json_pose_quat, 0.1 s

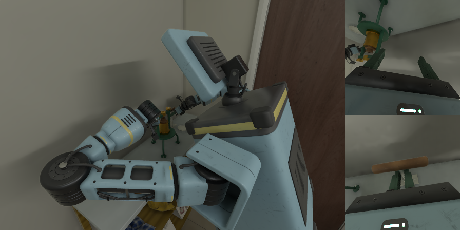R 660 -329 112, 76 13 -64, 17 -99 -1, 11. L 480 105 253, 62 -34 -71, 52 86 4, 90. Base. Camera -58 530 636, 58 -70 -43, -78 -63 -3
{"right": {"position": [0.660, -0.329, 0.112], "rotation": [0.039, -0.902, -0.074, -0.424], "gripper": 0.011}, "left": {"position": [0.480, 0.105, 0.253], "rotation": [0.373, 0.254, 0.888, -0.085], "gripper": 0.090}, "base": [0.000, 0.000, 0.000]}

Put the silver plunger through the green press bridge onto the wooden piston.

{"right": {"position": [0.658, -0.328, 0.150], "rotation": [0.039, -0.901, -0.075, -0.425], "gripper": 0.000}, "left": {"position": [0.479, 0.105, 0.254]}}
